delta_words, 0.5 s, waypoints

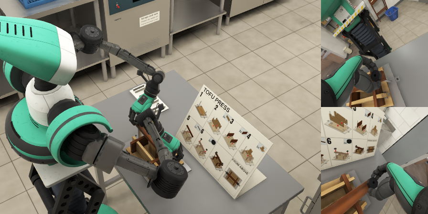R 52 1254 980, 0 100 0, 91 0 -41, 33, tips 15 23 124, 24 71 126, 6 70 126, -10 43 55, -22 42 51. L -88 1255 1187, 0 100 0, 73 0 68, 33, tips 15 -23 124, 24 -70 126, 7 -71 126, -10 -43 56, -22 -42 51. Base. Camera 1409, 0 70 71, 100 -1 0

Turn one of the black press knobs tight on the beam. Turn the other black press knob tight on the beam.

R near 1 ccw 45 open 13t500494500i500506500m500506500r500497507l501498506 L up 1 ccw 45 open 13t500507500i499493500m499495500r500503507l501502506 B500500500
